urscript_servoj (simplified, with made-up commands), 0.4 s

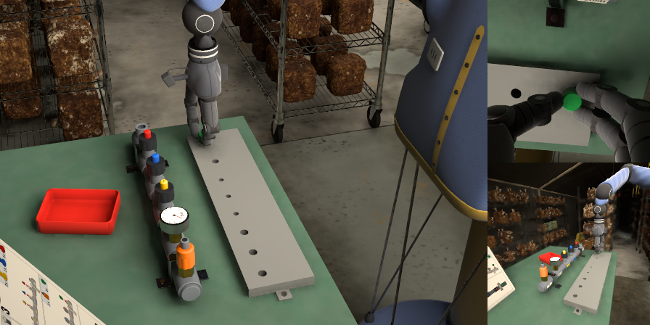R joints 125 39 -124 131 -65 13 -97, 585 -192 27, 1 0 -100, 6 -100 0, 12, tips 0 -17 175, 15 18 177, -15 16 177. Torso joints 571. Camera 832 1075 862, -21 -79 -58, -97 25 1
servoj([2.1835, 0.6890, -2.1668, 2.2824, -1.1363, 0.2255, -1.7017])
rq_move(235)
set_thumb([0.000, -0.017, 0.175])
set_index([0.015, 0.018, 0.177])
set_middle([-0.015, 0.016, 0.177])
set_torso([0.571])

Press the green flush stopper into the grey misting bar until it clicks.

servoj([2.2476, 0.6901, -2.1535, 2.2603, -1.1559, 0.3059, -1.7212])
rq_move(255)
set_thumb([0.000, 0.017, 0.155])
set_index([0.015, -0.013, 0.163])
set_middle([-0.015, -0.012, 0.163])
